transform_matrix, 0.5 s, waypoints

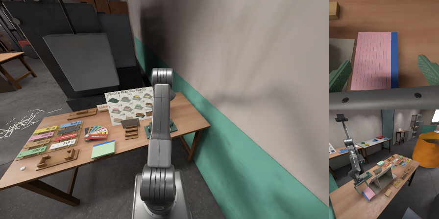R 819 -90 114, 66 18 -73, 31 -95 4, 110. Base. Camera -82 -9 763, 76 -7 -64, -10 -100 0
matrix: 0.682 0.311 0.662 0.819 0.255 -0.949 0.184 -0.090 0.686 0.044 -0.726 0.114; gripper: 0.110
base: 0.000 0.000 0.000

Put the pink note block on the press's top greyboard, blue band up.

matrix: 0.751 0.224 0.621 0.850 0.170 -0.975 0.146 -0.065 0.638 -0.004 -0.770 0.075
